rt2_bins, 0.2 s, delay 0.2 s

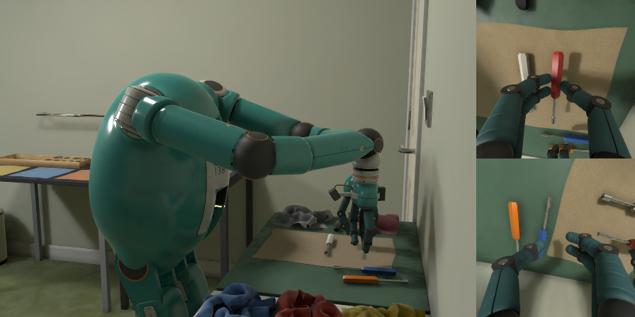R 527 -133 888, -1 0 -100, -32 95 1, 31, tips 0 -25 146, 12 24 147, -12 24 147. L 500 29 869, -11 0 -99, 99 0 -11, 12, tips 0 15 146, 12 -14 147, -12 -14 147. Base. Camera 572 -1354 1299, -27 95 -17, 96 27 -1

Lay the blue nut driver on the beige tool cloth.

0 133 122 124 127 128 110 192 128 128 128 128 128 128 128 128 128 122 125 124 129 132 128 255 128 128 128 128 128 128 128 128 128 128 128 128
